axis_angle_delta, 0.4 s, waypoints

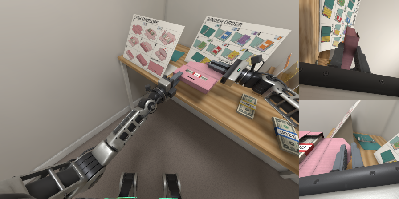R 585 -293 933, 72 70 -1, 64 -66 40, 11. L 527 -130 901, 70 -69 17, -12 12 98, 24. Base. Camera 118 1 1200, 66 1 -75, 2 -100 0

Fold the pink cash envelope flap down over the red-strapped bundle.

right position: 0.2 -0.2 0.3; rotation: 0.72 0.69 0.05 11.0; gripper: 1.1
left position: 0.0 0.0 0.1; rotation: -0.92 -0.19 -0.33 0.2; gripper: 1.5
base: 0.0 0.0 0.0
